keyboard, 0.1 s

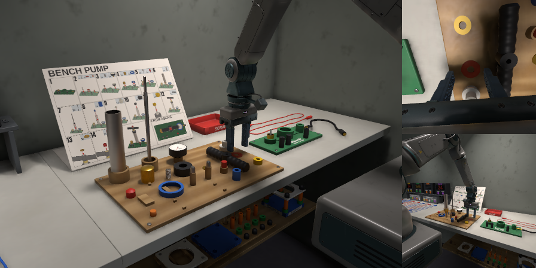R 110 352 870, 0 100 0, -78 0 -63, 50. Base. Camera 386, 0 34 94, 100 0 0

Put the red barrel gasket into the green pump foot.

> a2 f9 s1
